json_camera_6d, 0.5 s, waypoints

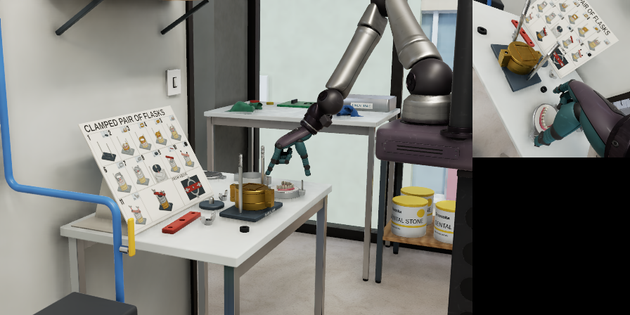R 150 42 1761, -4 97 24, -100 -3 -5, 72, tips 15 -12 123, 15 105 124, 6 44 74, -10 40 66, -21 39 59. Camera 482, 0 -98 -20
{"arm": {"position": [0.150, 0.042, 1.761], "rotation": [0.039, 0.239, -0.970, -0.999, -0.025, -0.047], "gripper": 0.072, "thumb": [0.015, -0.012, 0.123], "index": [0.015, 0.105, 0.124], "middle": [0.006, 0.044, 0.074], "ring": [-0.010, 0.040, 0.066], "little": [-0.021, 0.039, 0.059]}}

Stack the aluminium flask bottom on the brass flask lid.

{"arm": {"position": [0.147, 0.038, 1.796], "rotation": [0.237, 0.310, -0.921, -0.971, 0.040, -0.237], "gripper": 0.072, "thumb": [0.016, -0.013, 0.122], "index": [0.015, 0.105, 0.124], "middle": [0.006, 0.044, 0.074], "ring": [-0.010, 0.041, 0.065], "little": [-0.021, 0.039, 0.059]}}
